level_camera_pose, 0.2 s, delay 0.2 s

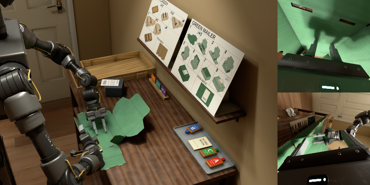R -268 1097 1266, -27 25 93, -43 -90 12, 110. L -216 1170 1392, 25 81 -53, 91 -1 42, 40. Base. Camera 1969, 0 55 84, 100 0 0
R433774567473525593457410512110 L446793598525581447591499542040 B500500500

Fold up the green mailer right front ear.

R430775571472527592450414510110 L446794598524582448591500542041
